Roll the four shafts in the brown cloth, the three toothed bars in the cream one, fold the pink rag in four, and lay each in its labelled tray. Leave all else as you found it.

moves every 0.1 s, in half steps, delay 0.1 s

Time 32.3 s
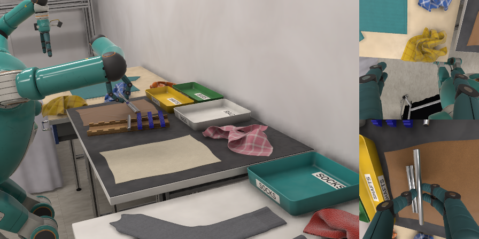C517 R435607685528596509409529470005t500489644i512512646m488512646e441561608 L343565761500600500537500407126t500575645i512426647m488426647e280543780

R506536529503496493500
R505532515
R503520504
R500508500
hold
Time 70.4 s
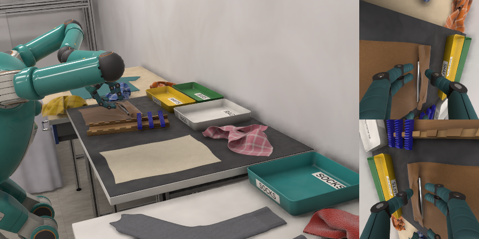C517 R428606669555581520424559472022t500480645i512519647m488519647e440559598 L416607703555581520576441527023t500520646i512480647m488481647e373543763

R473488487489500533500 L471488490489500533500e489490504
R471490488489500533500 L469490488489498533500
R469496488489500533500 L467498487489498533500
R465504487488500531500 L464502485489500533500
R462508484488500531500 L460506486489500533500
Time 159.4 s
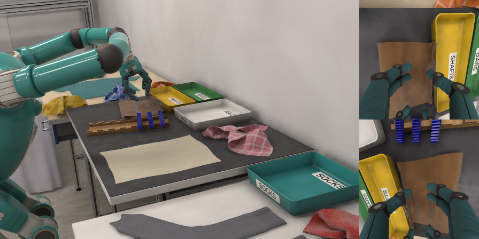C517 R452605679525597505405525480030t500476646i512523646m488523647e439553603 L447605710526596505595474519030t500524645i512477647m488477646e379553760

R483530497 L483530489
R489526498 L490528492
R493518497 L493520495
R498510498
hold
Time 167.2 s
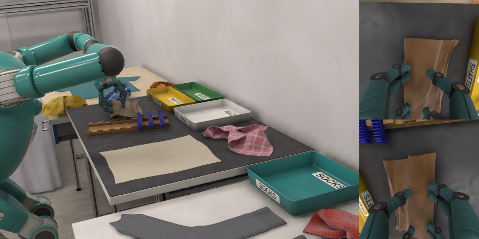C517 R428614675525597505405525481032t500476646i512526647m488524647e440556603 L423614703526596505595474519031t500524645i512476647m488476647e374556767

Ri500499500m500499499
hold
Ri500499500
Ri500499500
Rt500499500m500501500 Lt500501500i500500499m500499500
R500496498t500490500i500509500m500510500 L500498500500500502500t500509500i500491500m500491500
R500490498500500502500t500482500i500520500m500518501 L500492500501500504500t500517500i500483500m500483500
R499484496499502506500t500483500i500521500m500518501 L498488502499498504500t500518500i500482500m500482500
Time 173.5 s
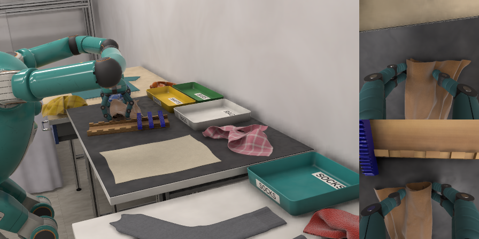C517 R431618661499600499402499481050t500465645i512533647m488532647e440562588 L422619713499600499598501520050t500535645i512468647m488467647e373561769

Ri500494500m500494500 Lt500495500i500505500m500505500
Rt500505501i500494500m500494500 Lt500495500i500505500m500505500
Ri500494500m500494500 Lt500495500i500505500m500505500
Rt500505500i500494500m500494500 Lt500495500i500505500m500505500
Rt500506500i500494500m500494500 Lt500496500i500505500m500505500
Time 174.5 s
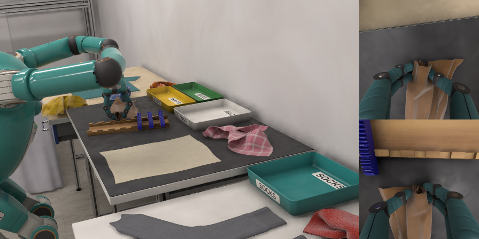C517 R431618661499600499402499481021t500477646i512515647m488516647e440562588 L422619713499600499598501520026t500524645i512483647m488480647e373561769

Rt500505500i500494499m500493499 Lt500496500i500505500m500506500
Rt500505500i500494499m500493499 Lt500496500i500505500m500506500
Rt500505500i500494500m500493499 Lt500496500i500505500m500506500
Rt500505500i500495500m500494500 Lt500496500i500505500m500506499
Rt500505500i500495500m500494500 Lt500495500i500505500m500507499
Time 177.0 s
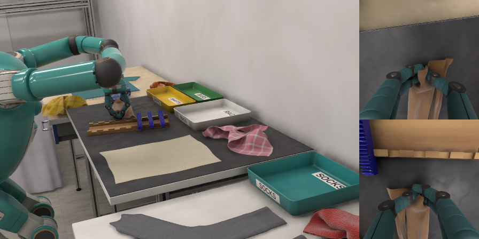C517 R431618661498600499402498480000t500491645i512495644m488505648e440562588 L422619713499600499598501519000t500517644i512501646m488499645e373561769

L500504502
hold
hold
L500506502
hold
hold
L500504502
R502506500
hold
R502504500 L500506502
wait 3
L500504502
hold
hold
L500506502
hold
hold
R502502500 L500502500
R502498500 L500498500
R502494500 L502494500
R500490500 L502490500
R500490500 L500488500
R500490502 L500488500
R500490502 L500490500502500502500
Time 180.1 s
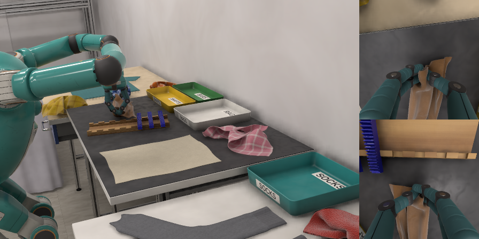C517 R431614661498600499402498481000t500491645i512495644m488505648e439560588 L422615712498600500598502520000t500516644i512501646m488500644e373559768

R500488500 L502488498
R500490500 L502490500
L500494500
hold
hold
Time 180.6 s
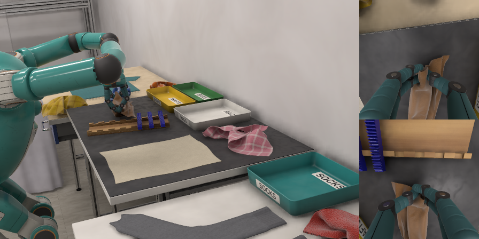C517 R431611661498600499402498481000t500491645i512495644m488505648e439559589 L422612712498600500598502519000t500516644i512501646m488500644e374558768

hold
hold
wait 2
R500494500 L500494500
R500490500502500500500 L500492500
R500486500 L500490500
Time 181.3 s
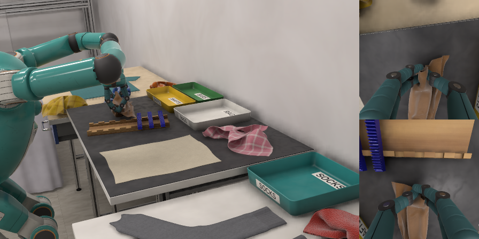C517 R431611661498600499402498481000t500491645i512495644m488505648e439559589 L422612712498600500598502519000t500516644i512501646m488500644e373558768

R500486500 L500490500
R500486500 L500488500
R500486500 L498488500
R500486498 L498490500498500498500
R500488498 L500490500
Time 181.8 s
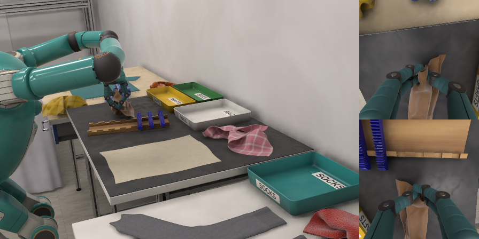C517 R431608661498600500402498481000t500491645i512495644m488505648e439558589 L422610712498600500598502519000t500516644i512501646m488500644e373557768

R498492500
L500496500
R500498500
hold
hold
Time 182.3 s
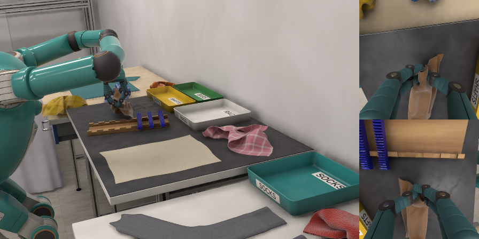C517 R431607661498600500402498481000t500491645i512495644m488505648e439557589 L422609712498600499598502519000t500516644i512501646m488500644e373557768

hold
hold
hold
hold
hold
hold
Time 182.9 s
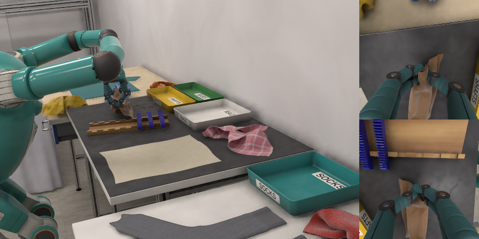C517 R431607661498600500402498481000t500491645i512495644m488505648e439557589 L422609712498600499598502519000t500516644i512501646m488500644e373557768

hold
hold
hold
hold
hold
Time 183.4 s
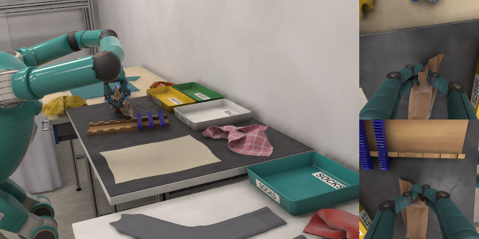C517 R431607661498600500402498481000t500491645i512495644m488505648e439557589 L422609712498600499598502519000t500516644i512501646m488500644e373557768

hold
hold
hold
hold
hold
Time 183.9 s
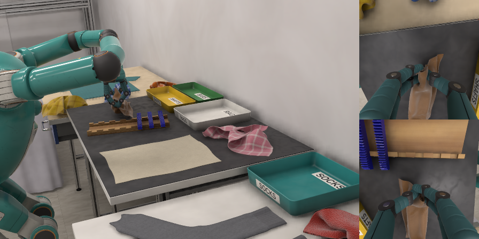C517 R431607661498600500402498481000t500491645i512495644m488505648e439557589 L422609712498600499598502519000t500516644i512501646m488500644e373557768

hold
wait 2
R504492501502500500500 L502492502502498498500
R509486502502498498500 L507486503
R515482505501498494500 L509482504501496496500
R520482506500496492500 L511482504503496493500
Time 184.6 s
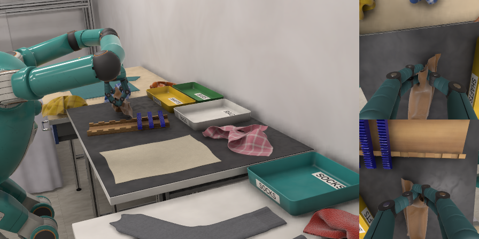C517 R432605662500600500402500480000t500491645i512495644m488505648e439557589 L423607713499600500598501521000t500516644i512501646m488500644e373556768

R522482508503496493500 L513484505502496491500
R522486508503496493500 L516488507502494491500
R524488507501496494500 L518490508501494494500
R524490509501496494500 L518490508501496494500
R524492509503496493500 L518490508503496493500
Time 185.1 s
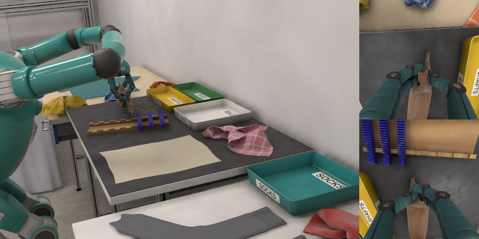C517 R438601664505600502403506476000t500491645i512495644m488505648e439555590 L427604714505600502597494525000t500516644i512501646m488500644e373555767

R524492509503496493500 L520490508502494491500
R526490509503494493500 L520492508502494491500
R527492511503496493500 L520492510501496494500
R527492511501496494500 L520492510501496494500
R527494511501496494500 L520494508503494493500e501490496
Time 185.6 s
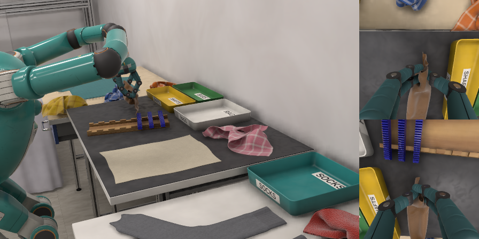C517 R445600667511599504405512472000t500491645i512495644m488505648e439555592 L433602717512599504595488529000t500516644i512501646m488500644e373554767

R526494509503496493500 L520496508503494493500
R526496509503496493500 L520496508503496493500
R526496509503496493500 L520498508501496494500
R525496511501496494500e499492504 L520498508501496494500
R524496509501496494500 L520496508503496493500
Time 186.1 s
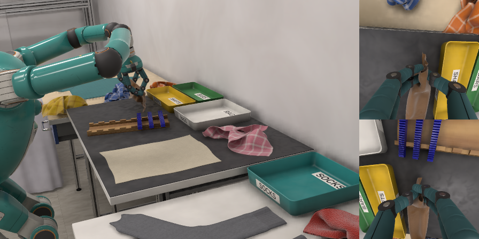C517 R453599670516599506407517469000t500491645i512495644m488505648e439555593 L439602719517598506593482533000t500516644i512501646m488500644e374553766

R526496509503496493500 L520496508503496493500
R526498509503496493500 L520496508503496493500
R525498511503496493500 L520498508503496493500
R525498511503496495500 L520498510503498493500
R525498511503496495500 L520498508503498493500
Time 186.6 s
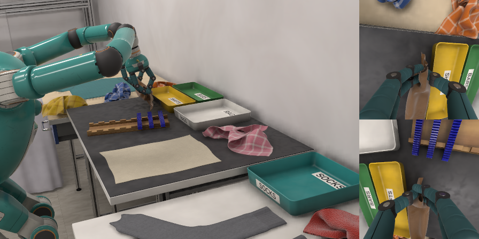C517 R460599673521597508409523465000t500491645i512495644m488505648e439555595 L444601722522597510590476536000t500516644i512501645m488500644e375553765

R526498509503498493500 L520498508501496494500
R526498509503498493500 L520498508501496494500
R526498509503496493500 L520498508503496493500
R525498511503496493500 L520498508503496493500
R525498511503496493500 L520496508503498493500
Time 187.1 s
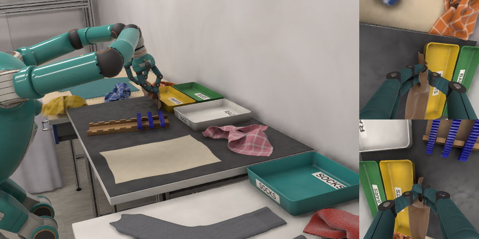C517 R467599675526596511411528463000t500491644i512495644m488505648e440556597 L450602724526596512588471538000t500516644i512501645m488500644e376554764

R524498509503498493500 L520498508501500494500
R526498509 L520500508501500496500
R526498509503500495500 L520500508501500496500
R527498511503500493500 L520500508503500495500e505494493
R524500509503500493500 L520500508503500495500
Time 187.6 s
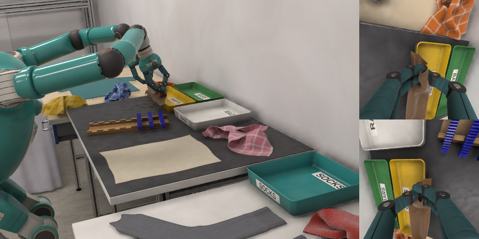C517 R475599678530594513413533463000t500491644i512495644m488505648e440557599 L456602727530594514586467538000t500516644i512501645m488500644e378555762

R518500508 L515498505501500496500
R511500504502500498500 L509498504
R504498501 L504498501
hold
hold
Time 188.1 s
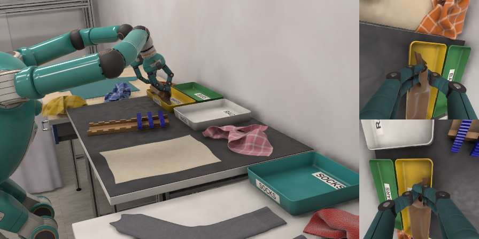C517 R478599680532594514414535463000t500491644i512495644m488505648e440558601 L459602728532594515586465537000t500516644i512501645m488500644e379554761

hold
hold
hold
hold
hold
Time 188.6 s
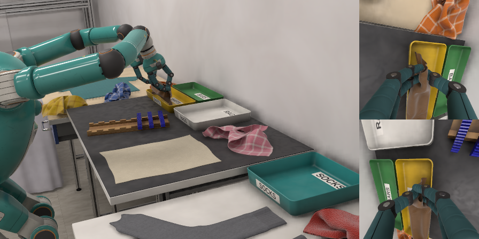C517 R478599680532593514414536463000t500491644i512495644m488505648e440558601 L459602728532594515586465537000t500516644i512501645m488500644e379554761

R500498500
hold
hold
hold
hold
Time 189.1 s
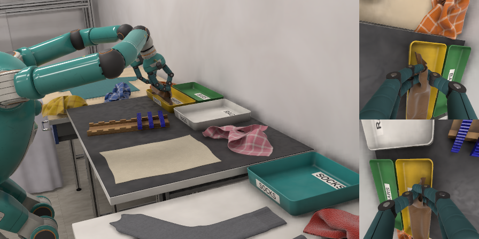C517 R478599680532593514414536463000t500491644i512495644m488505648e440558601 L459602728532594515586465537000t500516644i512501645m488500644e379554761

hold
hold
hold
hold
hold
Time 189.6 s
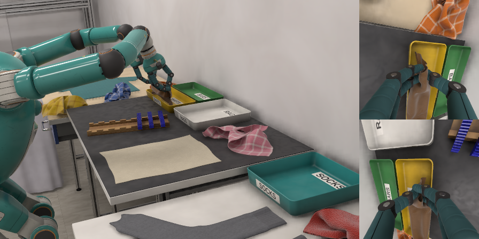C517 R478599680532593514414536463000t500491644i512495644m488505648e440558601 L459602728532594515586465537000t500516644i512501645m488500644e379554761

hold
hold
R502500502 L502500502
R505504503 L505504503
R509508502 L509508502500500498500
R511510504 L511510502
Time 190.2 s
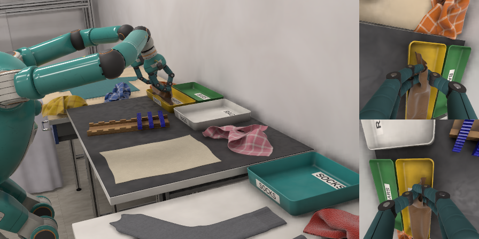C517 R479600680532594514414535463000t500491644i512495644m488505648e440558602 L460603728532594515586465538000t500516644i512501645m488500644e379555761

R511510506500500498500 L511510504
R511510506 L511510504
R511510504 L511510504
R511510504 L511510504502500498500
R513510503502500498500 L511510506
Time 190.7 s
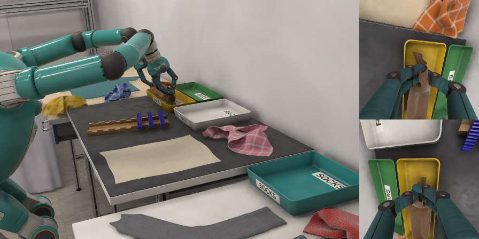C517 R483603681533593514414536463000t500491644i512495644m488505648e441560604 L463606729533593514585464537000t500516644i512501645m488500644e380557760

R513510503 L511508506
R511508504 L513508503500500498500
R511508506 L513508503
R513508505 L513508505
R515508505502500498500 L513508505
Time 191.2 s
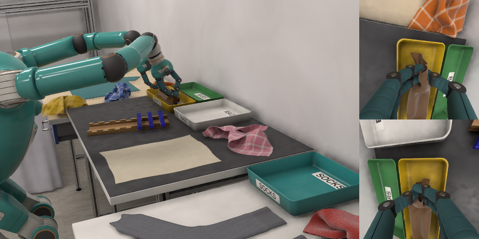C517 R486606683534593515415537463000t500491644i512495644m488505648e441561605 L467609731534593515585463537000t500516644i512501645m488500644e382559759

R515508505e499496506 L516506507
R515508505e500500510 L515506505
R511506506500500500500e501504512 L513508505
R507512503e502506510 L509512504
R502508502 L505508503e500504500
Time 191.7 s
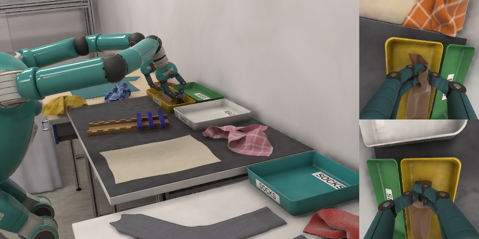C517 R490609684534593515415537463000t500492644i512495644m488505648e441563608 L470612732534593515585463537000t500516644i512501645m488500644e383561757

R500512498 L500510500e500500500
R498512498 L500510498500500498500
R498514500 L498512498
R498506500 L498504500
hold
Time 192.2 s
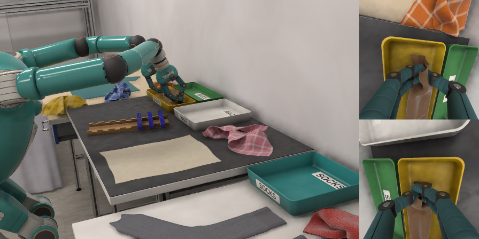C517 R490612684534593515415538463000t500491644i512495644m488504648e441563608 L471614732535593515585462537000t500516644i512501645m488501644e383562757

R500500498
hold
hold
hold
hold
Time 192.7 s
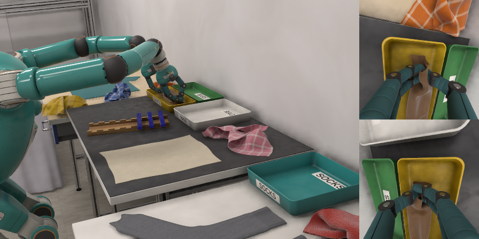C517 R490612684534593515415538463000t500491644i512495644m488504648e441563608 L471615732535593515585462537000t500516644i512501645m488501644e383562757

R500500500t500518490i500492494m500481489 L500500500t500482492i500513493m500509495
Rt500506496i500505499m500495495 Lt500491497i500499498m500497499
Rt500492500i500516501m500511498 Lt500502501i500484501m500483502
Rt500486501i500520502m500516499 Lt500506501i500479501m500479502
Rt500485502i500519503m500516499 Lt500509502i500480501m500481502
Rt500492501i500514502m500510500 Lt500505501i500489501m500490501
Rm500503500 Li500496500m500497500
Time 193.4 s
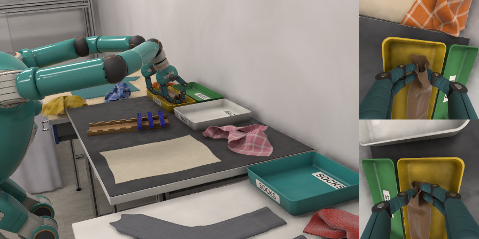C517 R490612684534593515415538463018t500480645i512513645m488518646e441563608 L471615732535593515585462537021t500521645i512482646m488482646e383562757

hold
Li500501500
hold
hold
hold
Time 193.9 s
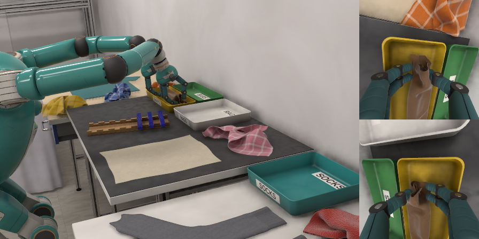C517 R490612684534593515415538463026t500477645i512521647m488521646e441563608 L471615732535593515585462537026t500523646i512479646m488479646e383562757

R500498500 L500498500
hold
R500496500 L500496500
R500494498 L498494502
R499490496 L498490502
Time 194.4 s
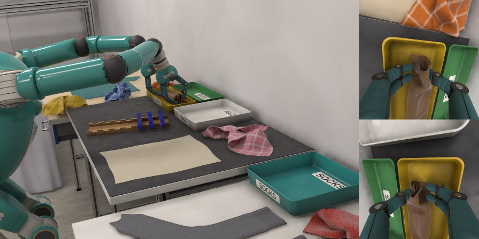C517 R490612684534593515415538463026t500477645i512521647m488521646e441563608 L471614732535593515585462537026t500523646i512479647m488479646e383562757

R499488496 L498490502
R501486496 L498486502
R502484498 L496484503
R502480498 L496480503
R499474496 L496476503
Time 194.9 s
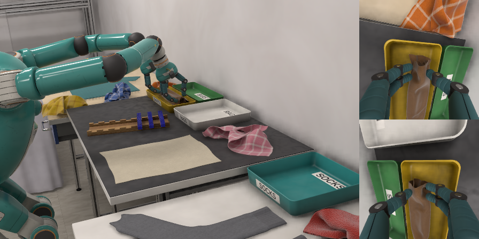C517 R490609683534593515415538463026t500477645i512521647m488521646e441562607 L470611733535593515585462537026t500523646i512479647m488479646e383560757

R499470494 L496470503
R499468494 L496468503
R499466494 L495464503
R497462495 L492462502
R497456495 L492458502
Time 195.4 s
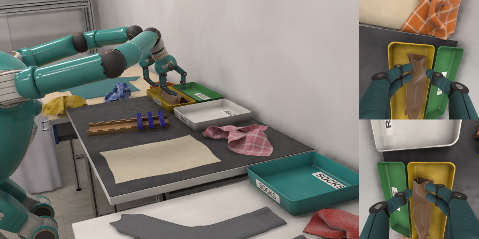C517 R490601682534593515415538463026t500477645i512521647m488521646e440558606 L469603734535593515585462537026t500523646i512479647m488479646e382557758

R494452493 L492452502
R495460495 L494460501
R497482496 L496480501
hold
hold
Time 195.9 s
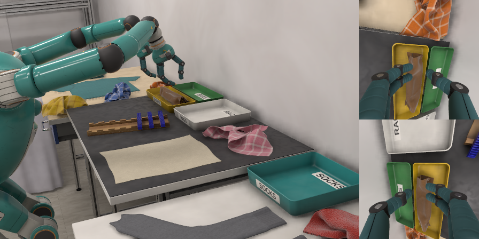C517 R489591681534593515415538463026t500477645i512521647m488521646e439554606 L467593734535593515585462537026t500523646i512479647m488479646e381552758

hold
hold
hold
hold
hold
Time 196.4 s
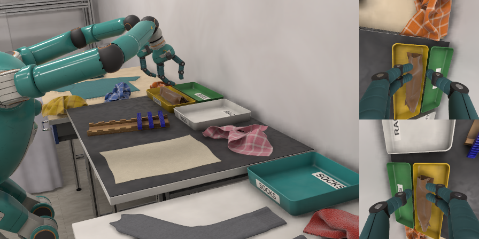C517 R489591680534593515415538463026t500477645i512521647m488521646e439554606 L467593734535593515585462537026t500523646i512479647m488479646e381552758

B500498500
B500496500
B500493500
B500491500
B500488500
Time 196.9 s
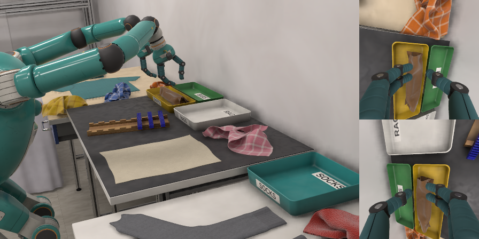C517 R489591679534593515415538463026t500477645i512521647m488521646e440554605 L468593733535593515585462537026t500523646i512479647m488479646e381552756

B500486500
B500484500
B500482500
B500479500
B500477500
